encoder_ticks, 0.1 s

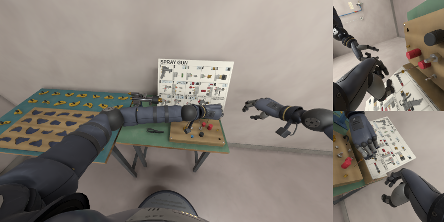R joints 52 85 -62 111 85 -24 -18, 546 -362 972, 41 1 -91, 72 61 33, 30, tips 15 24 125, 24 69 126, 6 69 125, -10 40 66, -22 39 59. L joints 66 9 -86 89 21 -28 -26, 576 -196 945, 86 -29 -42, 32 95 0, 5, tips 17 -32 106, 18 -61 108, 6 -43 74, -10 -40 66, -21 -39 60. Torso joints 684. Base. Camera 129 9 1395, 67 8 -74, 12 -99 0
2641,3015,1343,3307,3014,1778,1843,30,15,24,125,24,69,126,6,69,125,-10,40,66,-22,39,59,2794,2152,1074,3060,2285,1728,1755,5,17,-32,106,18,-61,108,6,-43,74,-10,-40,66,-21,-39,60,684,0,0,2048

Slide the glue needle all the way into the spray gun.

2641,3015,1343,3307,3014,1778,1843,30,15,24,125,23,70,126,6,69,125,-10,40,66,-21,39,60,2786,2151,1074,3054,2279,1733,1754,5,18,-32,106,17,-61,108,6,-44,75,-10,-40,66,-21,-39,60,684,0,0,2048
